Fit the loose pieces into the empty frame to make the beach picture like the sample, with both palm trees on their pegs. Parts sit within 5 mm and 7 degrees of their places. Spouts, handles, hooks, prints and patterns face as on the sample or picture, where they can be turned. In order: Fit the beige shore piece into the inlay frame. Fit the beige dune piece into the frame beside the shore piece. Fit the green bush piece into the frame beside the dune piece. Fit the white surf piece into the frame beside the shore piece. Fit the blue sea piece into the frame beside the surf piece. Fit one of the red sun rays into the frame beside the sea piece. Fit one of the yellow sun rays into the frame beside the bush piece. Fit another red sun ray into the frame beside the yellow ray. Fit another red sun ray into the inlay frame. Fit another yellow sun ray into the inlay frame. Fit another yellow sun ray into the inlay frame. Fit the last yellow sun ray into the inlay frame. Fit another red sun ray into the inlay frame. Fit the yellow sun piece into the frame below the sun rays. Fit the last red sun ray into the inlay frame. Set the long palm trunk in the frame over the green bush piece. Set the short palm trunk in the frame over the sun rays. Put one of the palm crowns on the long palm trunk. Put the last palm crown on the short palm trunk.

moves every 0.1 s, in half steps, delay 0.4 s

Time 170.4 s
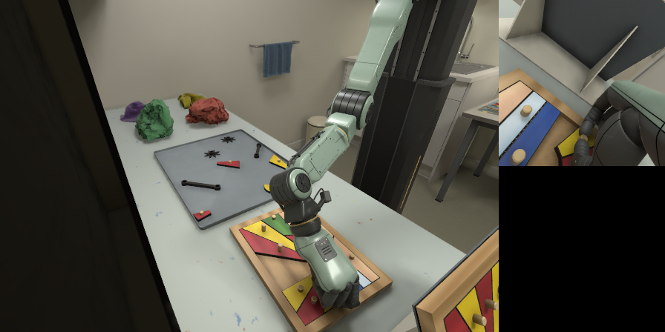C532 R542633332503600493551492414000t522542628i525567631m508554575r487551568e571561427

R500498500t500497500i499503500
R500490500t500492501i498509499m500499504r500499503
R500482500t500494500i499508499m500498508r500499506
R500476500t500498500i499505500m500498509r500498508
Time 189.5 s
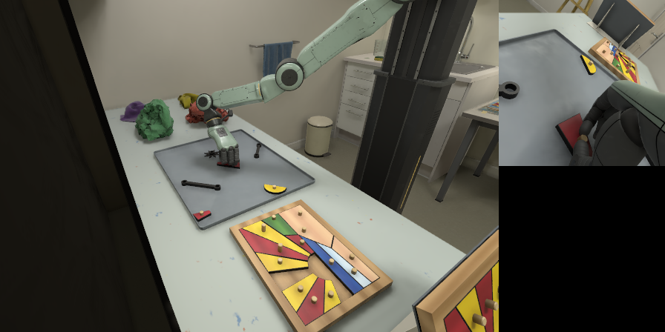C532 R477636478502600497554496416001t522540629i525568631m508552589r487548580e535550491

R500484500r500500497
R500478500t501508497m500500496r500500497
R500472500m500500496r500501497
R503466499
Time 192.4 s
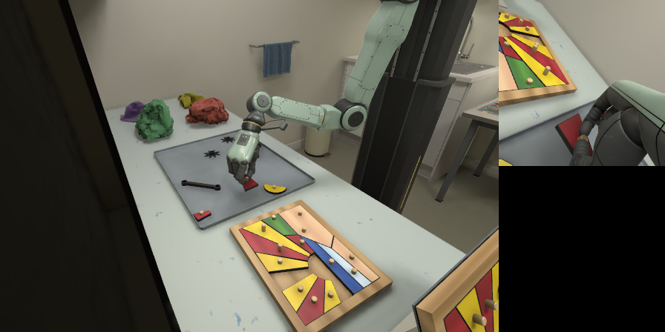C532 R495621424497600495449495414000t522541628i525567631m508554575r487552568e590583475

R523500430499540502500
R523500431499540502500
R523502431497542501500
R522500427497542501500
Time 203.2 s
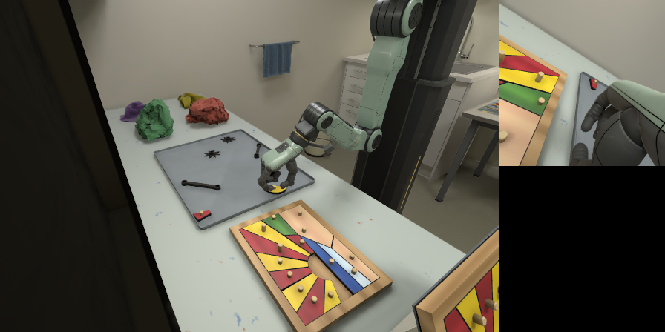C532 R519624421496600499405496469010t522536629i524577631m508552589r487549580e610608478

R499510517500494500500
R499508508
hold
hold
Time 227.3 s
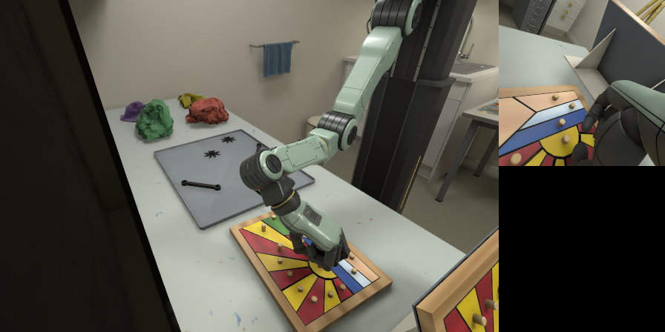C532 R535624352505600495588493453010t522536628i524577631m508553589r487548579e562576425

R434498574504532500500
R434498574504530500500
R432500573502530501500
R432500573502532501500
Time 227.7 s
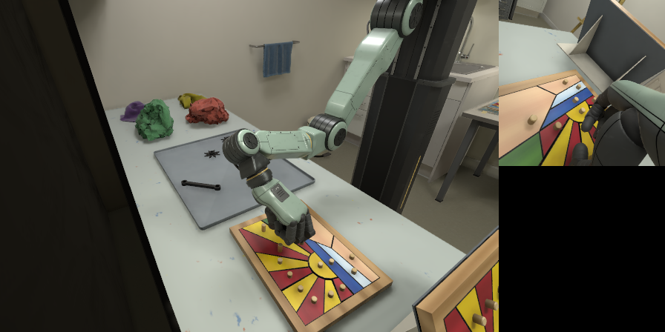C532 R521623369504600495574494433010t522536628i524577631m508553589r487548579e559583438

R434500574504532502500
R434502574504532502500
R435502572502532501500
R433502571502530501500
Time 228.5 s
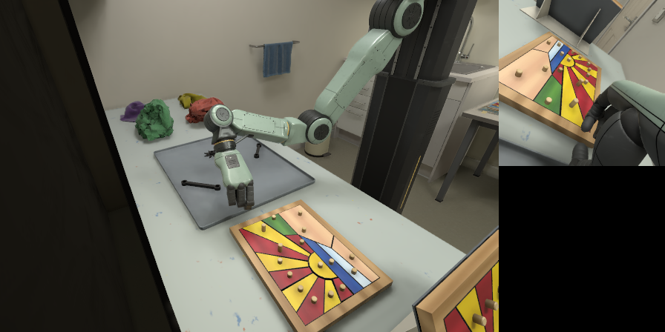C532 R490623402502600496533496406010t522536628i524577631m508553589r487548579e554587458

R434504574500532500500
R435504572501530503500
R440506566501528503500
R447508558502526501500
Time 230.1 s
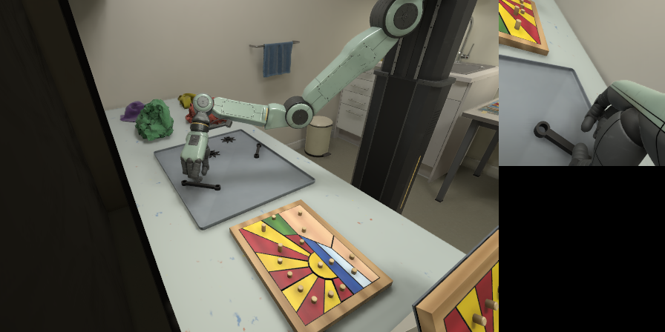C532 R454628441499600497476496403010t522536628i524577631m508553589r487548579e542581477

R500522500
R500512500
R500506500
hold
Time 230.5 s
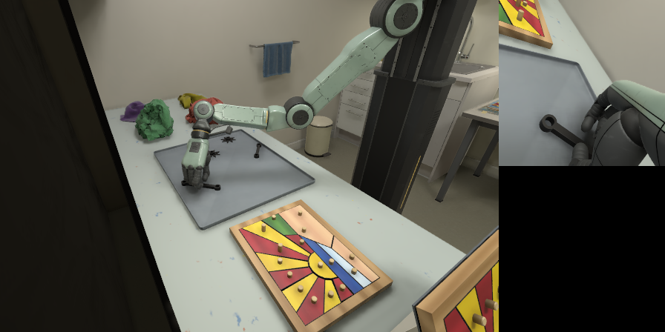C532 R455635441500600497476497403010t522536628i524577631m508553589r487548579e543581477

hold
hold
Rt500503500i500497500
Rt500504500i500495500
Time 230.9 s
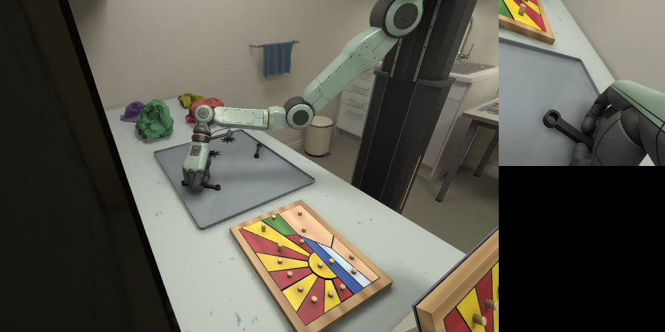C532 R454638441500600497476497403010t522536628i524577631m508553589r487548579e543581477

Ri500495500
Ri500495500
Rt500502500i500495500
Ri500495500
Rt500503500i500498500
Rt501501499i501498498
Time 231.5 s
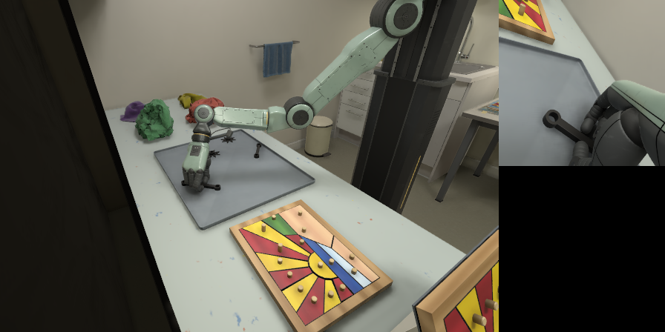C532 R454638441499600497476497403005t522539629i524573631m508553589r487548579e543581477

Rt501505497i501495496m500500497r500500497
Rt501507496i501492495m500500496r500500496
R500498500
R500494500t501508497i502492497m500500496r500500497
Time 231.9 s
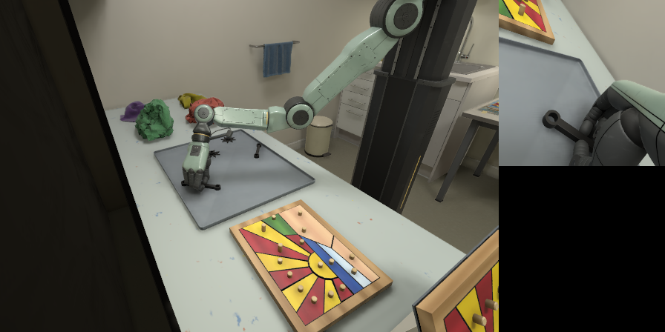C532 R454638441499600497476497403001t522540629i524568631m508553589r487548579e543581477

R500488500m500500496r500500497
R501480498m500500496r500500497
R501474498m500500496r500501497
R500468500m500500496r500501497
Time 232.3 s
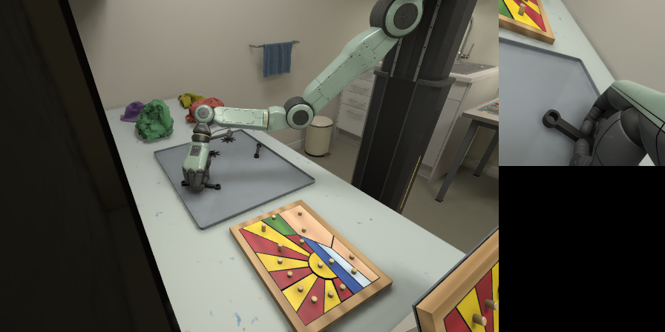C532 R454638441500600497476497403000t522541628i525568630m508553585r487548576e543581477

R500468500
R500470500m500501497r500501497
R500478500
R500486500
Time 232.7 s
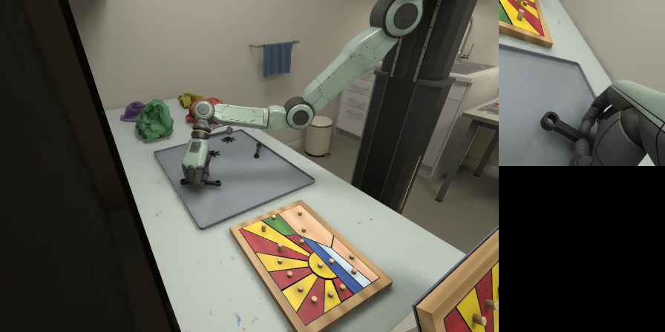C532 R454634441499600497476497403000t522542628i526567631m508553581r487549572e543581477

R500494500m500500499r500502499
R500498500
hold
hold
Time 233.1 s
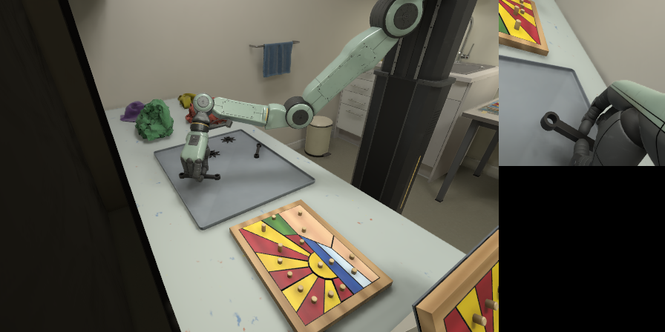C532 R454627441499600497476497403000t522542628i526567631m508554577r487550569e542581477

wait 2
Re503490499
Re504480500
R500502500e504474500
Re504472500
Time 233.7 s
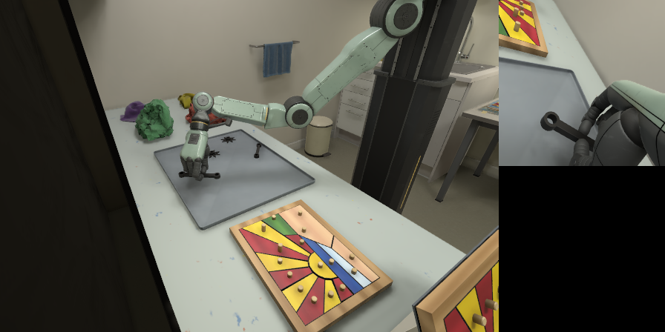C532 R454626441499600497476497403000t522542628i526567631m508554576r487552568e542581477

Re504468500
Re504466500
Re503464499
Re502464501
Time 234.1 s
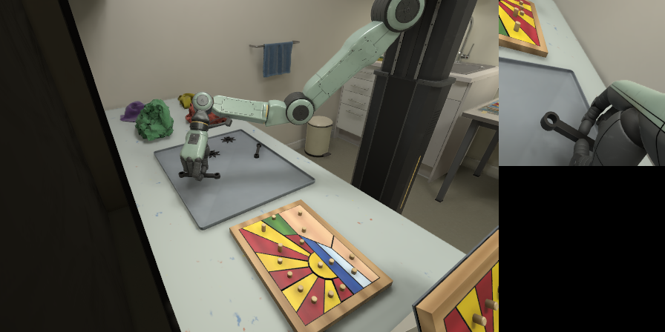C532 R454627441500600497476497403000t522542628i526567631m508554576r487552568e542577477

Re502464501
Re500464500
R500498500e500462500
Re498462499
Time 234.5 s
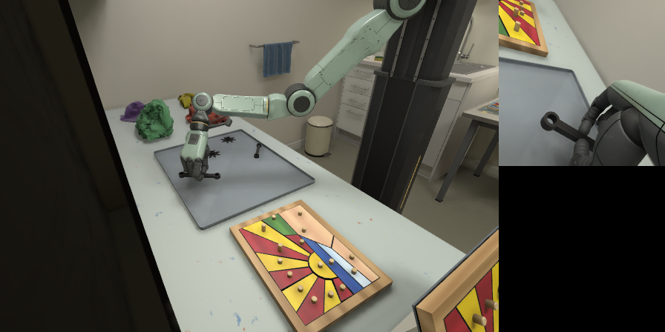C532 R454627441500600497476497403000t522542628i526567631m508554576r487552568e543569477

Re498470499
Re500480500
R500498500
hold
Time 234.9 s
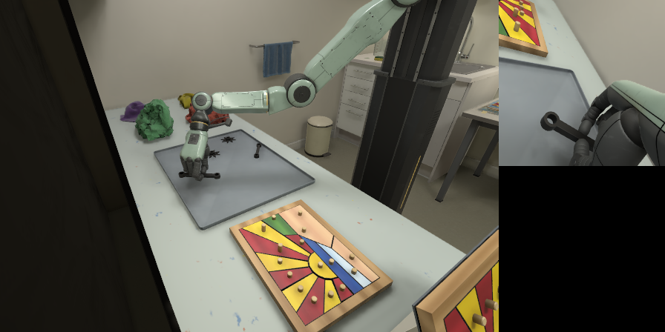C532 R454626441500600497476497403000t522542628i526567631m508554576r487552568e542560477

hold
Rt502508497
hold
hold
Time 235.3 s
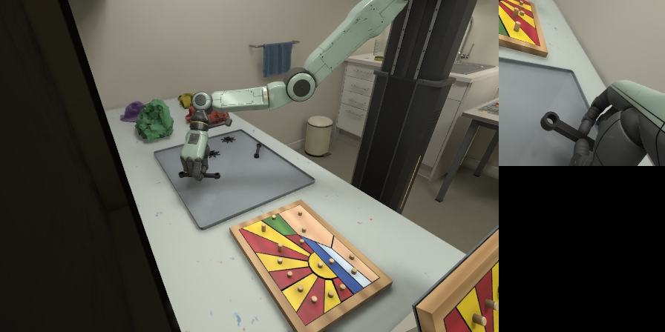C532 R454626441500600497476497403000t522542628i526567631m508554576r487552568e541555477

R515498489499498502500
R534494477499492502500
R552492464499486502500
R563490453497484501500
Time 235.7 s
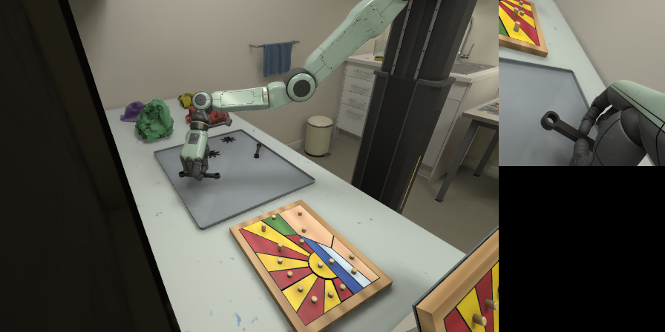C532 R454626441499600497476497403000t522542628i526568631m508554576r487552568e541556477

R575492447497480501500
R579492442498478499500
R581494441496478498500
R581494441496478498500
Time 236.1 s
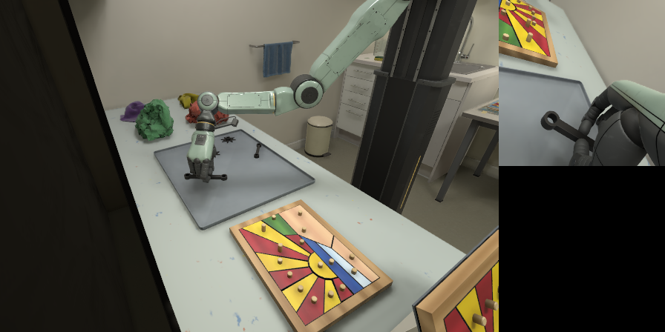C532 R463625435498600496483495401000t523542628i526568631m508554576r487552568e548561475

R581496441496478498500
R581496441496478500500
R581498441496478498500
R581500441498478499500
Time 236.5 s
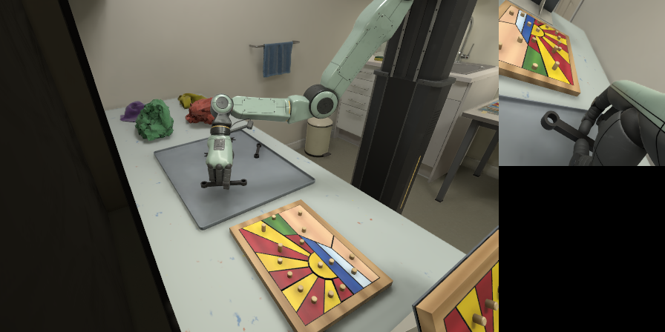C532 R481623422498600494500494400000t523542628i526568631m508554576r487552568e560569471

R580504440498478499500
R579504442499478497500
R573506446499480497500
R564508451498482499500
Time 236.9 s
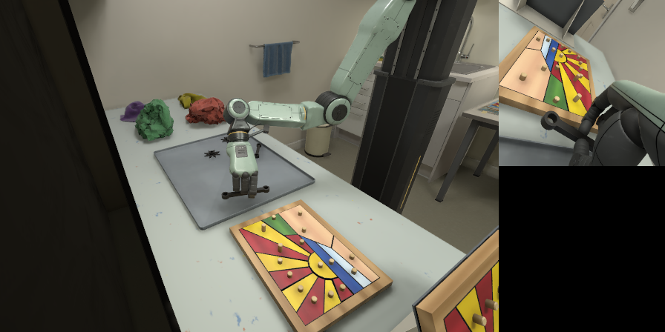C532 R499622409499600492517492402000t523542628i526568631m508554576r487552568e570574468

R551510463498486499500t503507497
R535510474498490499500
R522510483501494498500
R515508491501496498500
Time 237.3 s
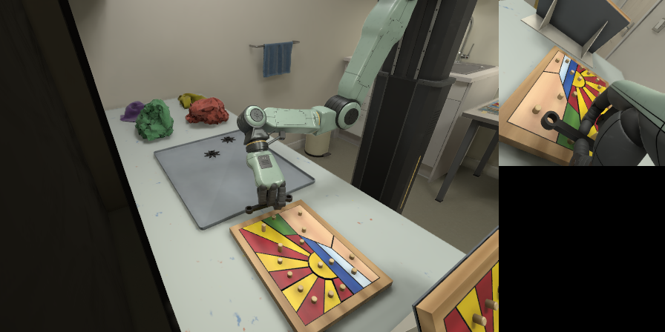C532 R516624396501600491532492406000t523542628i526568631m508554576r487552568e578576465

hold
hold
hold
R498500499499496502500
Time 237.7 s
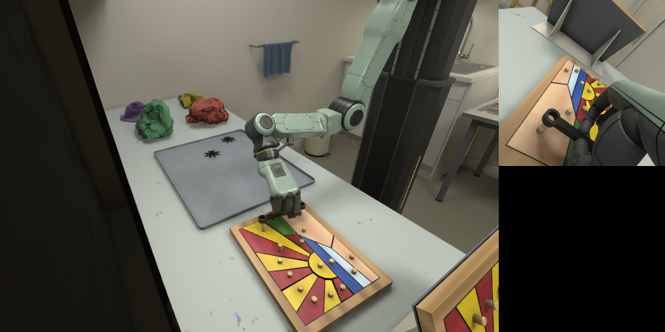C532 R523626391501600492539492408000t524541628i526567631m508554576r487552568e581577463

R498502499500492504500
R498502499500490504500
R498500499500490504500
R498498499501492503500
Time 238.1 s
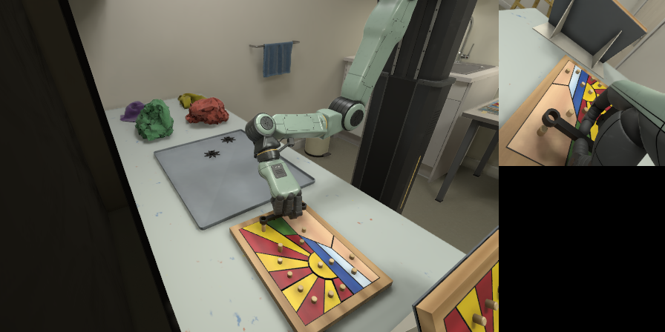C532 R524626391502600491540491409000t524541628i526567631m508554576r487552568e581577463

hold
R500500500500500500500
hold
hold
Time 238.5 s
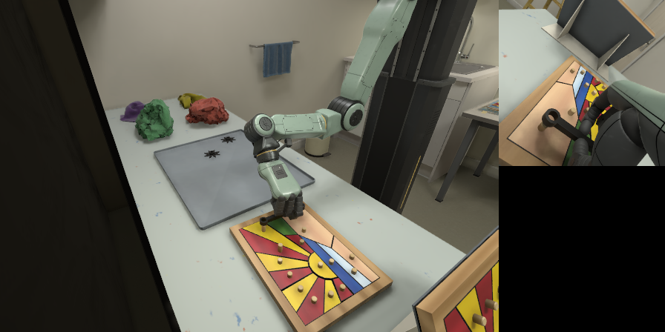C532 R523627390499600492546493412000t524541628i526567631m508554576r487552568e580577462

R501500498
hold
R500502500
R500502500
hold
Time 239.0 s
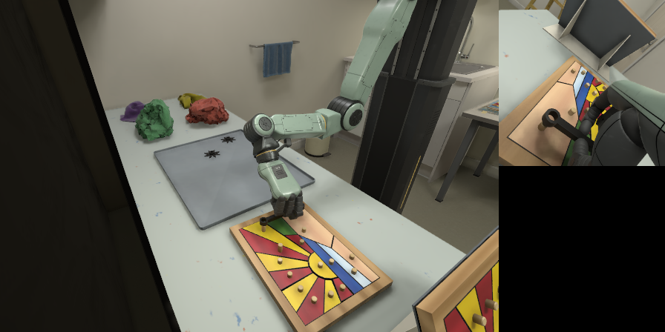C532 R523627390499600492547493412000t524541628i526567631m508554576r487552568e579577462

hold
hold
hold
R500502500
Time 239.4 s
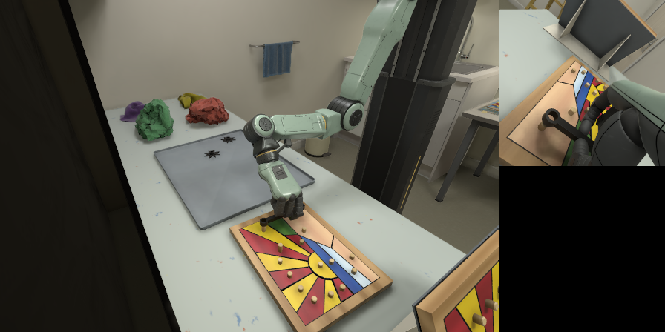C532 R523627390499600492547493412000t524541628i526567631m508554576r487552568e580577462

R500506500
R500510500501502503500
R500510500
R500510500500500500500
R500510500
R500510500
R500510500
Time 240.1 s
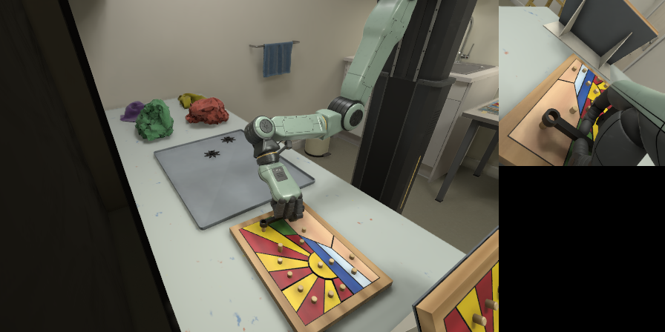C532 R523629390498600492546494412000t524541628i526567631m508554576r487552568e580577462

R500510500
R500508500
R500508500
R499508502
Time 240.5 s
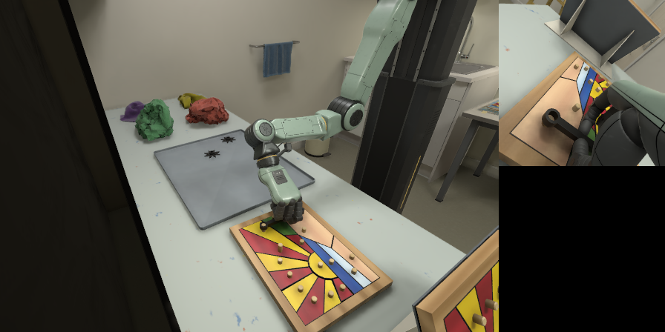C532 R523631390498600492546494412000t524541628i526567631m508554576r487552568e580577462

hold
R500504500
hold
hold
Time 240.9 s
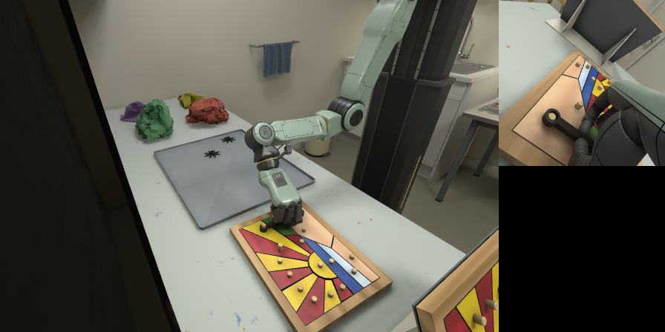C532 R523633390498600492546494412000t524541628i526567631m508554576r487552568e580577462

R500498500t501506498i500494497
Rt500502499i500498499
R500498500t500499500i501500500
Ri500501500
Rt500499500i500501500
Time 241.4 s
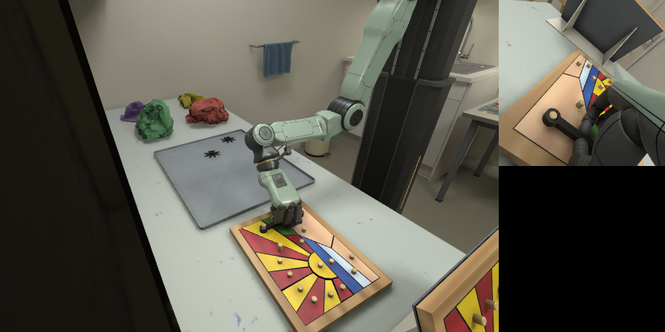C532 R523634390498600492546494412000t524541628i526567631m508554576r487552568e580577462

Ri500501500
R500498500t500497500i500503500
R500490500t500493501i499509499m500499504r500499503
R500482500t499494500i498507499m500499507r500499506
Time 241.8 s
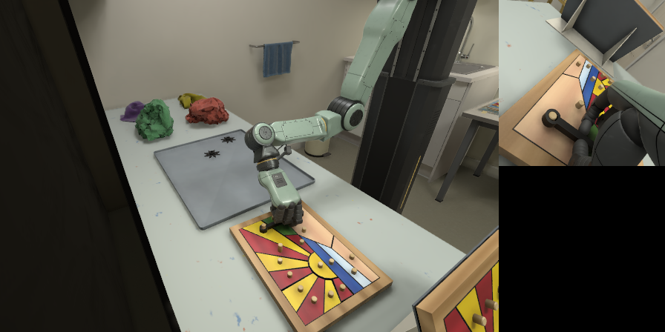C532 R523633390498600492546494412002t524540629i526569631m508554576r487552568e580577462

R500476500t499498500m500501508r500499506
R499472502t499502499m499500507r500499506
R499474513500506500500t500502500m499500506r500498505
R497480527501516498500t500501500m500499505r500498505
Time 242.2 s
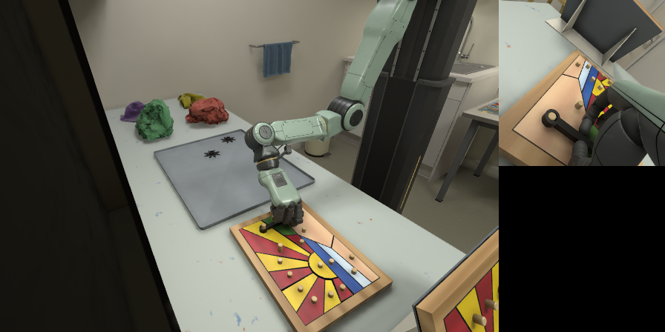C532 R523632390498600492546494412007t523537629i525573631m508553576r487552568e580577462

R494486545501526498500m500500502
R490492559501532498500m500500502
R489494576501540498500
R487494588503548499500
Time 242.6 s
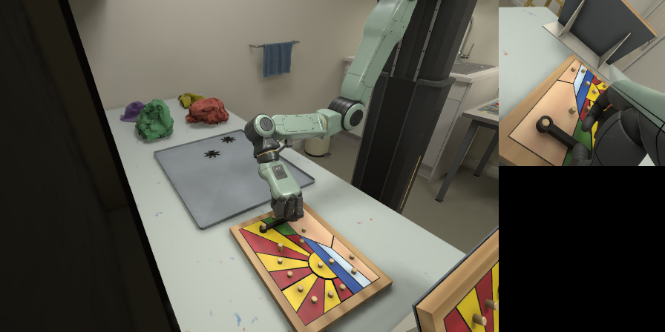C532 R523627391498600492545494411010t522536628i524577630m508553586r487550576e581577462

R485496596503554499500
R485496602503558499500
R486496605501558498500
R483498606501558498500
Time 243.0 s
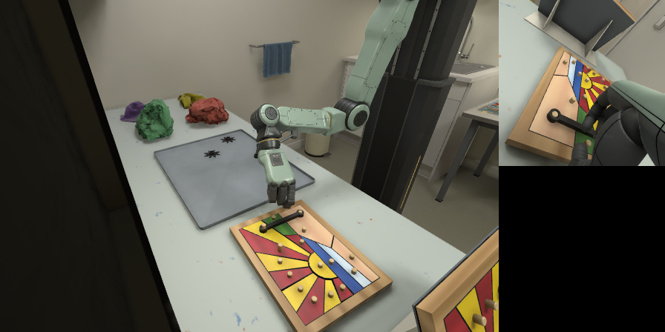C532 R521624404498600493521494402010t523536629i524577630m508553589r487548579e589580470

R484500604503558497500
R483500606503558497500
R483502606503558499500
R484504604503560499500
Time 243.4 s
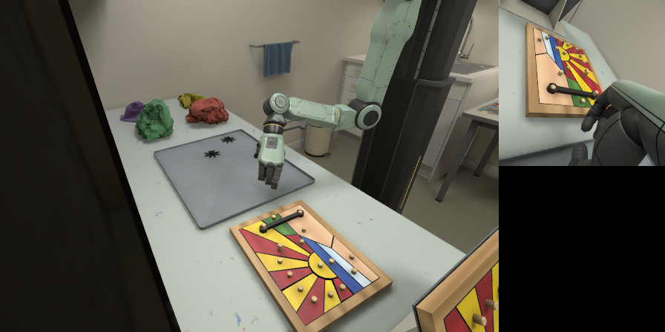C532 R518623427497600495478494403010t523536629i524577630m508553590r487548579e604583478

R484504604503560499500
R481504605503558499500
R481506605503558499500
R483506606503558499500
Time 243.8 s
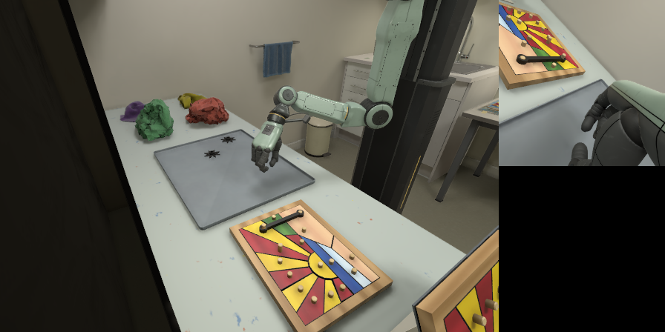C532 R514623451497600496437495422010t523536629i524577630m508553590r487548579e615583479

R486506600503556499500
R484506593504552502500
R485508581504544502500
R490510565503536499500
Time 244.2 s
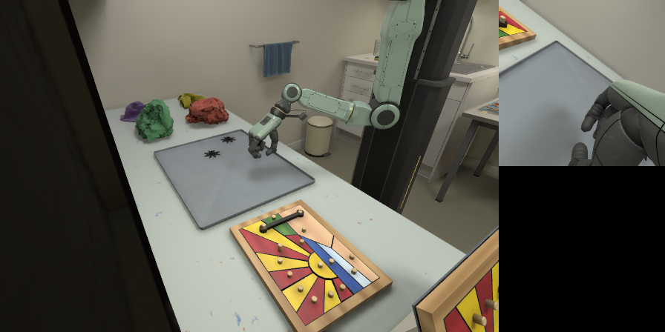C532 R510624474497600497409496458010t523536629i524577630m508553590r487548579e621583478

R491512551503528499500
R493512536502520501500
R495510522502514501500
R497508512
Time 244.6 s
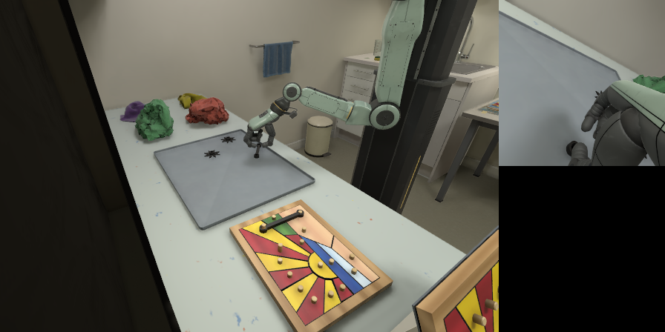C532 R507625495496600499400496496010t523536629i524577630m508553590r487548579e620583477

R498506504503502499500
hold
hold
hold
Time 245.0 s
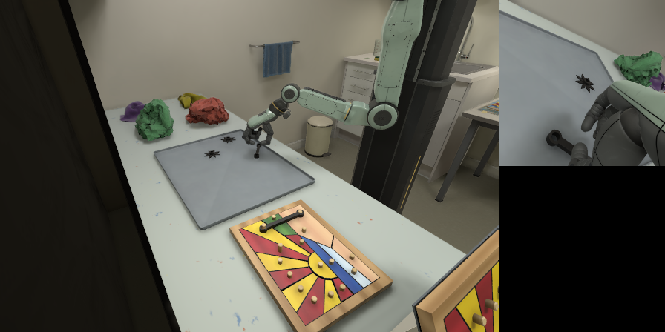C532 R506627503496600499401496513010t523536629i524577630m508553590r487548579e619583477

R500512500
R498526499
R498532499
R500532500
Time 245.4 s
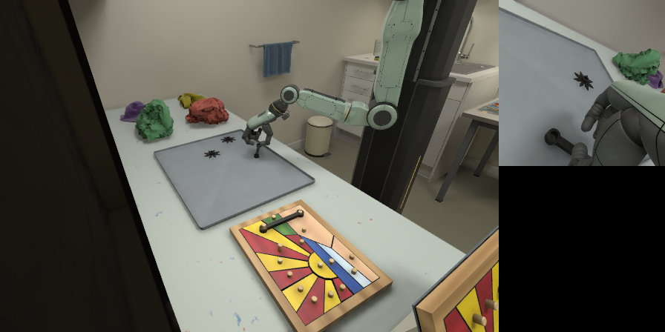C532 R506628504497600501401497514010t523536629i524577630m508553590r487548579e619583477

R500526500
R500520500
R500514500
R500508500
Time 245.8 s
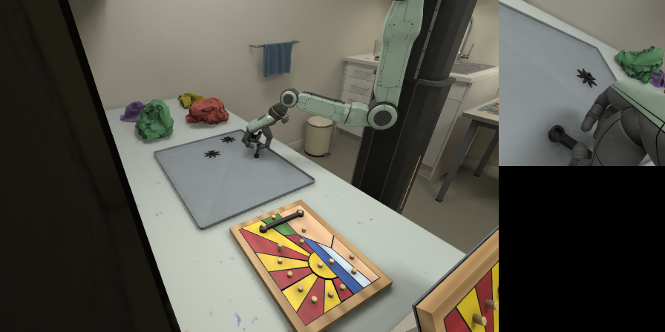C532 R506633504497600501401497514010t523536629i524577630m508553590r487548579e619583477

hold
hold
hold
Rt500503500i500497500
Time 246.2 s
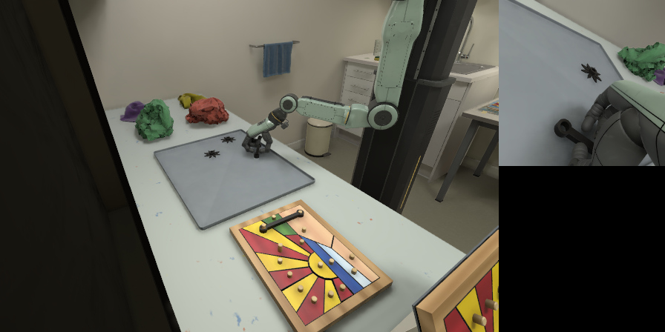C532 R506638504497600501401497514010t523536629i524577630m508553590r487548579e619583477

Rt500504500i500496500
Ri500495500
Ri501495500
Rt500502500i501495500
Ri501495500
Rt499503500i500495500
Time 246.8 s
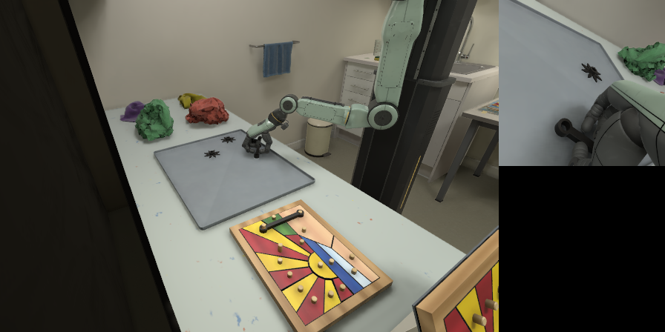C532 R505638504497600501401497514007t523538629i524575630m508553590r487548579e619583477

Rt500500499i500499499
Rt500504498i500497498m500500497r500500498
Rt501507496i501494496m500500496r500500496
R500498500t501508496i501493496
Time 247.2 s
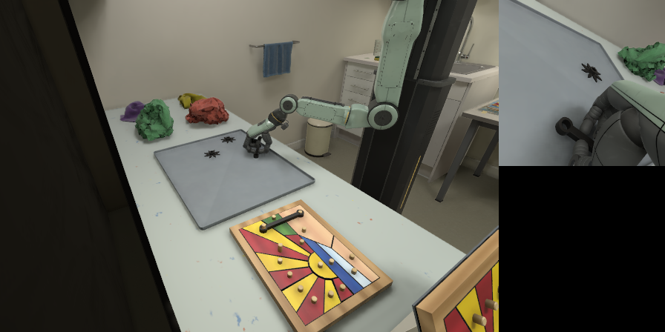C532 R506638504497600501401497514002t523540629i525569631m508553590r487548579e619583477

R500494500t501508496i501492496m500500496r500500496
R500488500t501508497m500500496r500500497
R500480500m500500496r500500497
R500472500m500500496r500501497
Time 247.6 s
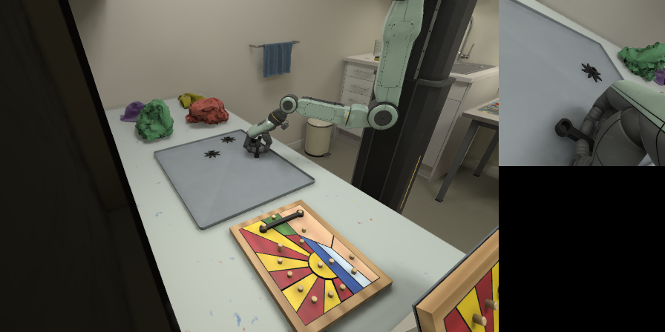C532 R505638504497600501401497514000t522541628i525568630m508553587r487549577e619583477

R500468500m500500496r500501497
R500468500
R500472500m500500497r500501497
R500478500
